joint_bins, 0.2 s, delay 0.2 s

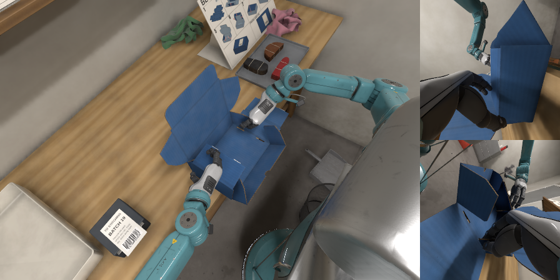R joints 16 60 -9 118 90 -60 -73, 453 -266 884, 46 8 -88, 1 100 10, 0, tips 13 40 123, 22 50 125, 4 54 124. L joints 86 39 -102 122 -5 -25 31, 472 -30 939, 71 -36 -60, 20 92 -33, 68, tips 15 -6 125, 21 -89 125, 4 -88 125. Torso joints 262. Base. Camera 229 172 1628, 35 -36 -87, -81 -58 -8

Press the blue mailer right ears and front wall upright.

128 128 128 128 128 128 128 0 128 128 128 128 128 128 128 128 128 128 128 128 128 128 128 128 181 128 128 128 127 128 129 128 128 128 128 128 128 128
